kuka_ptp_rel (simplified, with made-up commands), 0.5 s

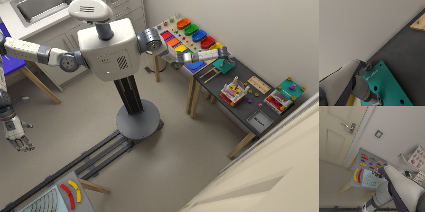R joints 41 123 -41 119 109 -46 8, 390 -487 405, 0 0 -100, 100 0 0, 96, tips 15 -12 123, 21 106 124, 4 106 125, -13 107 122, -28 104 102. L joints -11 28 78 71 -9 -67 34, 40 810 20, -10 -3 -99, 33 -94 0, 84, tips 15 4 125, 24 -97 127, 6 -95 125, -9 -40 59, -21 -40 53. Torso joints 790. Base. Camera 891 60 1276, -46 9 -88, 30 95 -6

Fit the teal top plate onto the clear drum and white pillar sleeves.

R: PTP_REL {A1 0.04, A2 -0.01, A3 -0.08, A4 -0.05, A5 0.04, A6 0.01, A7 -0.09}
L: PTP_REL {A1 -1.63, A2 -0.37, A3 0.41, A4 5.95, A5 3.85, A6 -3.48, A7 -5.07}
L: GRIP(69.3)
L: SET_ring({ring_x -0.9, ring_y -1.6, ring_z -1.1})
L: SET_little({little_x -0.3, little_y -0.9, little_z -1.0})
